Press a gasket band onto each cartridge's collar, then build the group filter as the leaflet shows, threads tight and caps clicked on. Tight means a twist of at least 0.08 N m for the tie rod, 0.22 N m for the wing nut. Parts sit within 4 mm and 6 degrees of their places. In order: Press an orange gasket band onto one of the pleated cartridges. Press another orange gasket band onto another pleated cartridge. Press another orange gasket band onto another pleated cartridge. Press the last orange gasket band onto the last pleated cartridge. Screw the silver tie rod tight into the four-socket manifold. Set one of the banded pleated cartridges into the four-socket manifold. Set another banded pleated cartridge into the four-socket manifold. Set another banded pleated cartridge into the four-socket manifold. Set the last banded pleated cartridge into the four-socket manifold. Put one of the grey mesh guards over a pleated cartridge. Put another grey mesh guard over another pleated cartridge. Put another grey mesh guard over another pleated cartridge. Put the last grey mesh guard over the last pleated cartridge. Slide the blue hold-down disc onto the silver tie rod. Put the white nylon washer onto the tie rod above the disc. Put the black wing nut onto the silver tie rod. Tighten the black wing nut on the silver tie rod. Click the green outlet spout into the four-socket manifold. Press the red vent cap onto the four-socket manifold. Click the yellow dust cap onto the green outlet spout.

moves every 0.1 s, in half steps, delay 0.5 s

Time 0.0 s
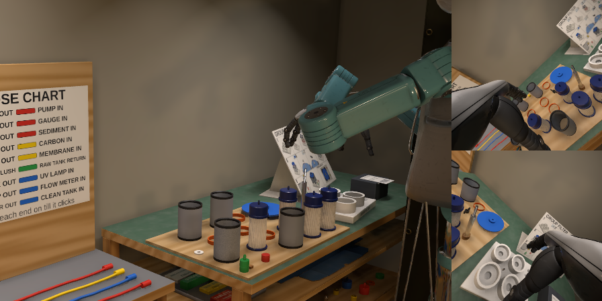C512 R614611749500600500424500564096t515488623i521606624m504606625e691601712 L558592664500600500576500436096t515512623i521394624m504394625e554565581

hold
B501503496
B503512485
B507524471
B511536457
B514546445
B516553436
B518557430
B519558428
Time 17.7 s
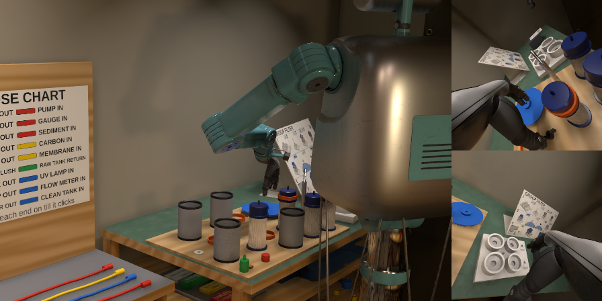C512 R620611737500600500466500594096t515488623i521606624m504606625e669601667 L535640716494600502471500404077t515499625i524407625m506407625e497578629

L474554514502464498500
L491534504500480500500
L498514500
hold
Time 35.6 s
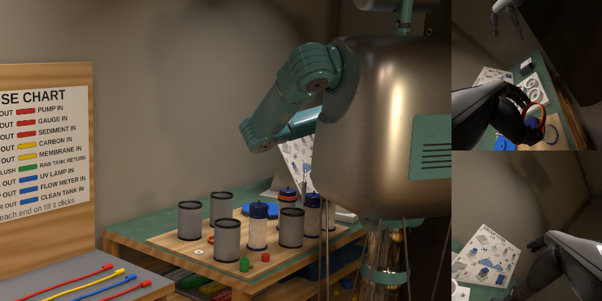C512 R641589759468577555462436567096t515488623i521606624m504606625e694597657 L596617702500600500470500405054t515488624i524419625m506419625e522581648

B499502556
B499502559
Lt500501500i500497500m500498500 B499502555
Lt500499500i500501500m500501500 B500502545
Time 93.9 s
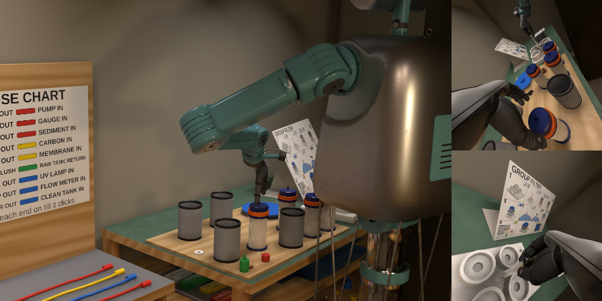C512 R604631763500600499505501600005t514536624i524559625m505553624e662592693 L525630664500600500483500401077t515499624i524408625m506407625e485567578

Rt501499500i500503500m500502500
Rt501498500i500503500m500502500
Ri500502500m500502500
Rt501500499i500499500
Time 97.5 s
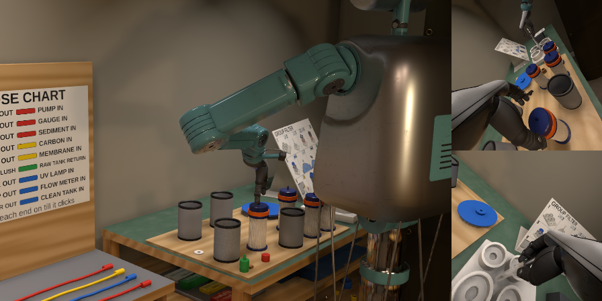C512 R604631763500600499429501570007t514535624i524557625m506556625e675583699 L525630664500600500483500402077t515499624i524408625m506407625e485567578

R498498502502606498500t502512496i498494498m500495498
R498498502502606498500t501503499i500499499m500499499
R498498502500580498500t500499500i500501500m500501500
R498498500500506498500i500502500m500502500e495494507
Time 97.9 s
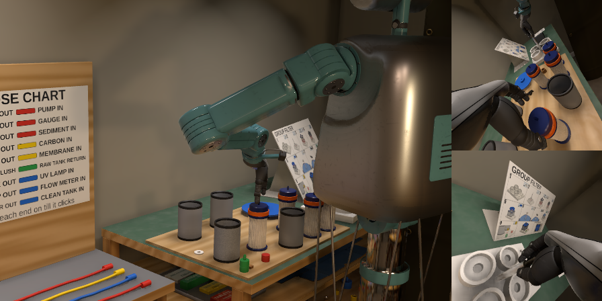C512 R604631763499600500505500600007t514535624i524557625m506556625e662593692 L525630664500600500483500401077t515499624i524408625m506407625e485567578

R500498500500434498500t501499500i500503500m500502500
R502500500500400498500t501498500i500503500m500502500
R502500500500394500500
R500502500500394500500
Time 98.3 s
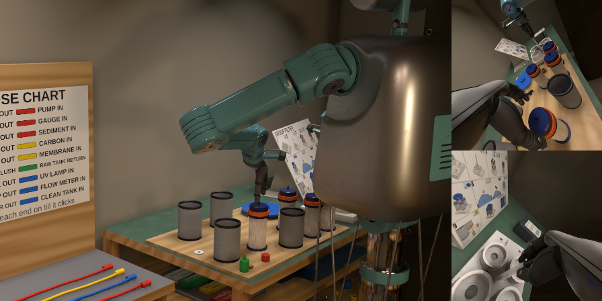C512 R604631763499600500571501570008t514533624i524557625m506556625e639593692 L525630664500600500483500401077t515499624i524408625m506407625e485567578

R500502500500394500500e603478512
R502500500500394500500t500501500i500501500m500502500
R502500500498392500500
R500500500498392500500
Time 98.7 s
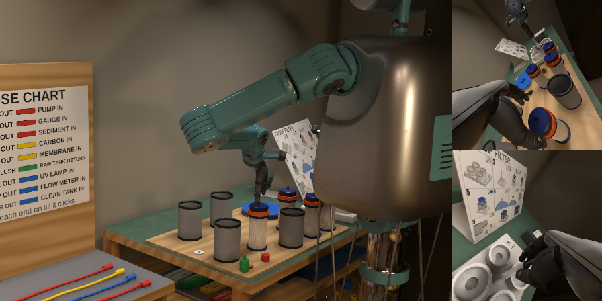C512 R604631764500600500536500593014t514531624i524560625m506559625e647594692 L526630664500600500483500402077t515499624i524408625m506407625e485567578

R500500502500396502500
R502500502500398502500t501500500
R503498503498398502500
R503498503498396500500
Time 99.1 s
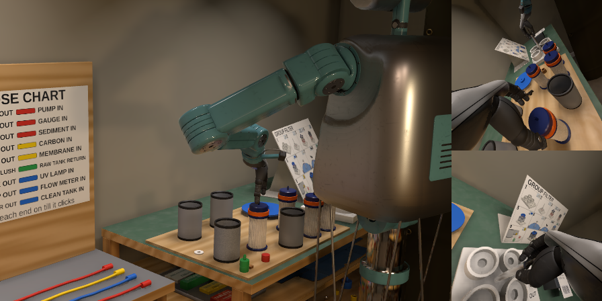C512 R604631763501600500462500593015t514531624i524561625m506561625e667590694 L525630664500600500483500402077t515499624i524408625m506407625e485567578

R500498502500396502500t500504500i500498501m501497500
R498500500500402502500t500505500i500497501m501495500
R498500500500410500500t500505500i499496500m500495500
R498498500500438500500t500502499i499499499m500499499
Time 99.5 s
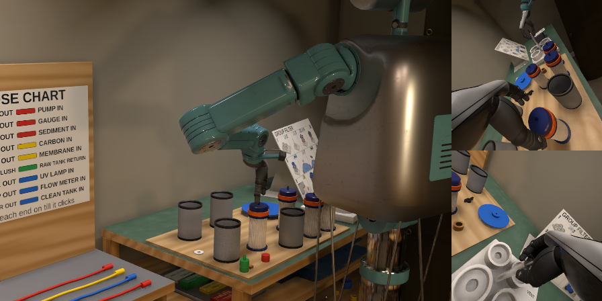C512 R604631763501600500414501551015t515531624i524562625m506562625e675580702 L525630664500600500483500401077t515499624i524408625m506407625e485567578

R500498500500472498500t501510496i499496498m499498498
R500498500500492498500t501517493i499493497m500495496
R500498500t500516495i499494498m500495498
Rt500512496m500496498
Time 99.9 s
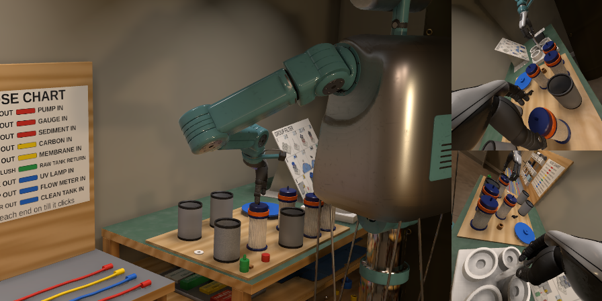C512 R604631764500600500402500481011t515534625i524561626m507560625e662573711 L525630664500600500483500401077t515499624i524408625m506407625e485567578

R498498498500512500500t500513496
R500500500500542500500i499494498m499495498
R500498500500572500500t500516494i499493498
R500498500500592500500
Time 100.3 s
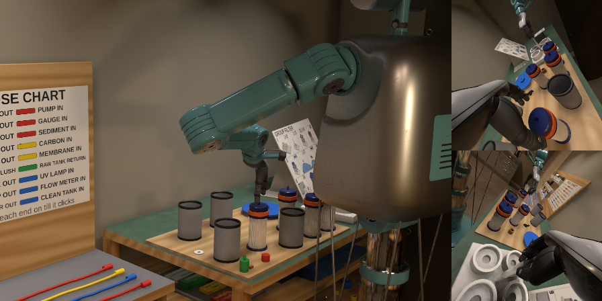C512 R604631764500600500411500454008t516536624i524559625m506558624e651568715 L526630664500600500483500402077t515499624i524408625m506407625e485567578

R498498498500600500500m500494498
R498498498500602502500t502517494i498492497m500494497e565532453
R496498499500600502500e534542450
R496498501500602502500
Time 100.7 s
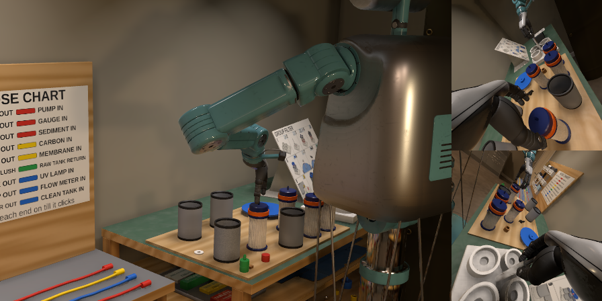C512 R604631764500600500406500465008t515535624i524559625m506558624e656571714 L525630664500600500483500402077t515499624i524408625m506407625e485567578

R496498501500604502500
R496498501500604502500
R498498502500606500500
R498498502500606498500
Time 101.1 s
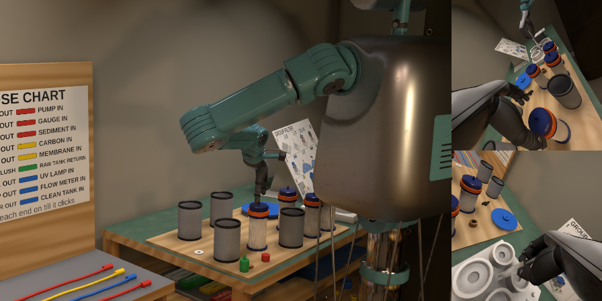C512 R604631763501600500405501532007t514536624i524559625m506557624e673578704 L525630664500600500483500402077t515499624i524408625m506407625e485567578

R498498502502606498500
R499498504502606498500
R499498504500606498500t504516494i498494498m500495498
R499498504500606498500t502508498i499497499m500498499
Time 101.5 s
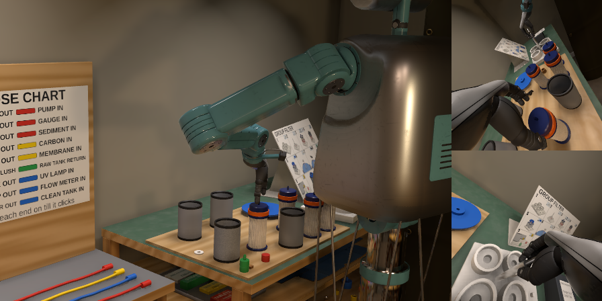C512 R604631763500600499459500591007t514536624i524558625m506557624e672588695 L526630664500600500483500401077t515499624i524408625m506407625e485567578

R501498504500604498500t500501500i500501500m500501500
R500498502500546498500t500499500
R500498500500466498500i501503500m500502500
R502500500500412498500t501500499m500502500
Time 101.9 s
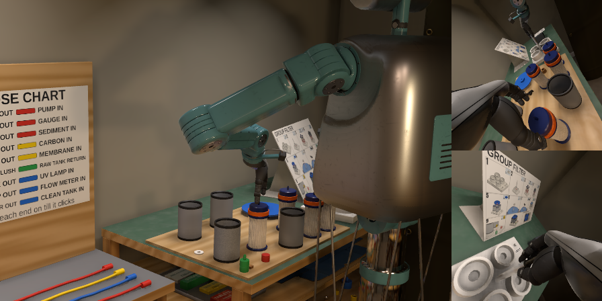C512 R604631763499600500524500597007t513536624i524558625m506557624e653594691 L525630664500600500483500401077t515499624i524408625m506407625e485567578

R502500498500396498500e607516493
R500502498498394498500t501502499m500501500
R500502498498392498500
R500502498498392498500
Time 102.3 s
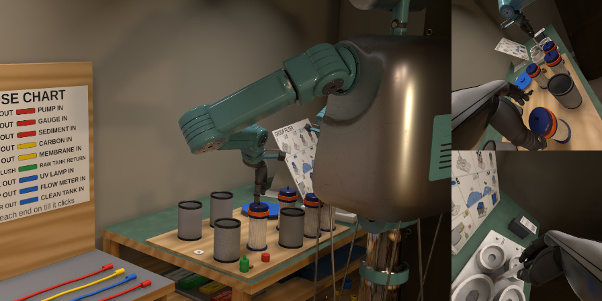C512 R604631764499600500572500569011t512532625i524558625m506558624e635591693 L525630664500600500483500401077t515499624i524408625m506407625e485567578

R502502500498394500500t500502499
R502502500498394500500t499503499
R502502500498394500500
R502502502498394500500
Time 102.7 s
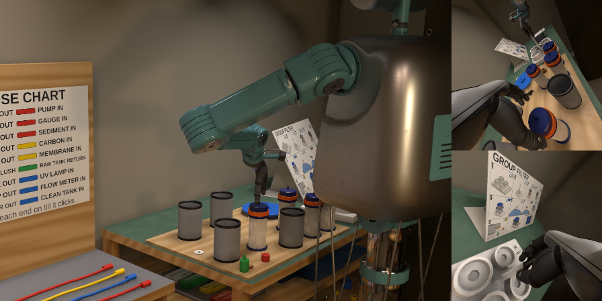C512 R604631764500600501518499598014t514531624i524561625m506560624e654594691 L525630664500600500483500402077t515499624i524408625m506407625e485567578

R502500502498394500500t499502500
R503500503498394500500
R500500502498394502500t501499501i499501501m501501501
R498500500498398502500t501497501i499497501m501497501
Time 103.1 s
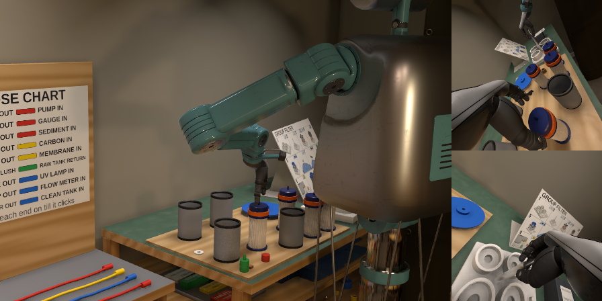C512 R604631763501600500438500578013t514532623i524561625m506560624e671588695 L525630664500600500483500402077t515499624i524408625m506407625e485567578

R498498498498406500500i499501501
R498498498498424500500t501502500i500499500m499500500
R500498498500458500500t502511497i499496498m499498498
Rt502518495i499491497m499494497
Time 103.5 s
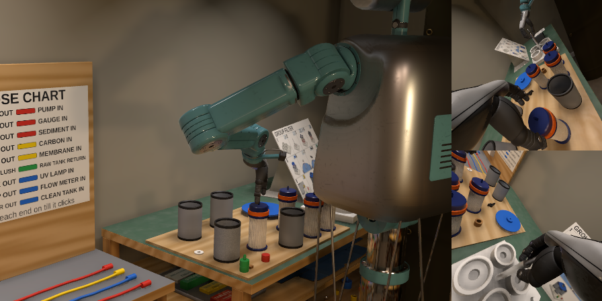C512 R604631764501600500401501515012t513534624i524561625m506560624e672578705 L525630664500600500483500401077t515499624i524408625m506407625e485567578

R502498500500498498500t502520493i499491497m500492497
hold
Ri498491497m500493497
R500498498500502500500
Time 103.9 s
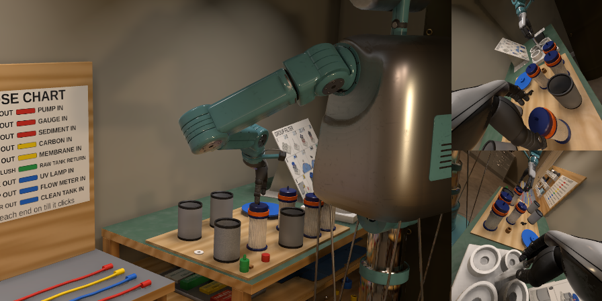C512 R604631764499600500410499456012t515532624i524561626m506558625e653570714 L525630664500600500483500401077t515499624i524408625m506407625e485567578

R500500498500524500500
R500500500500554500500
R500498500502570500500
R500498500500574500500
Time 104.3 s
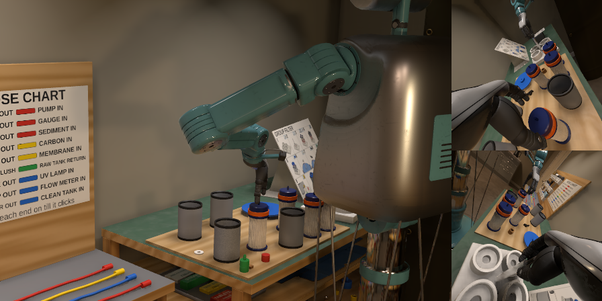C512 R604631764500600500411500454007t514536624i524558625m506557624e650568715 L525630664500600500483500402077t515499624i524408625m506407625e485567578

R498498498500572502500
R498498498500566502500
R498498498500562502500
R498498500500562500500
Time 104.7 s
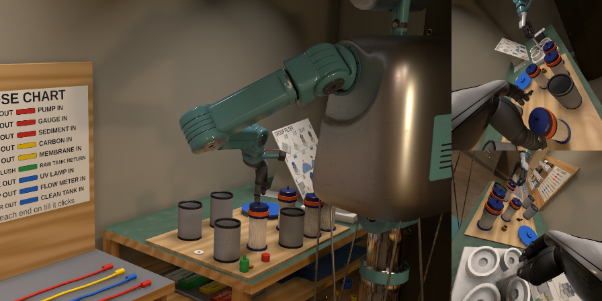C512 R604631764501600500403501477007t514536624i523558625m506557624e657572713 L525630664500600500483500402077t515499624i524408625m506407625e485567578

R498498500500562500500
R498498500500562502500
R498498500500564502500
R498498500500564500500
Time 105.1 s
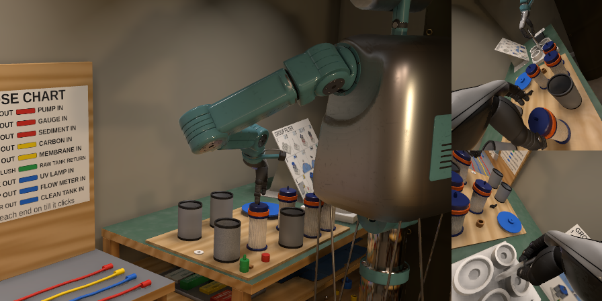C512 R604631764500600500403500526007t514536624i523558625m506557624e671578705 L525630664500600500483500402077t515499624i524408625m506407625e485567578

R498498500500562500500t504518494
R498498502500562500500
R498498502500564500500
R498498502500564498500
